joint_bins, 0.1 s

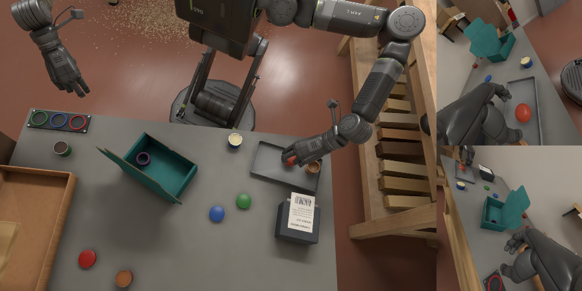R joints 79 58 -59 100 96 -75 -15, 487 -231 218, 0 0 -100, 56 83 0, 26, tips 15 26 124, 23 67 125, 6 68 125, -10 40 66, -21 39 60. L joints 43 103 -61 105 132 -48 -69, 328 462 84, 0 0 -100, -63 78 0, 68, tips 15 -5 124, 23 -88 126, 6 -88 125, -10 -40 66, -22 -39 60. Torso joints 282. Base. Camera 776 341 1009, -36 -13 -92, -44 89 4

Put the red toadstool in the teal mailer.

128 128 128 128 128 128 128 70 128 128 128 128 128 128 128 128 128 128 128 128 128 128 128 128 127 128 128 127 129 129 182 128 128 128 128 128 128 128 128 128 128 128 128 128 128 128 128 128 128 128
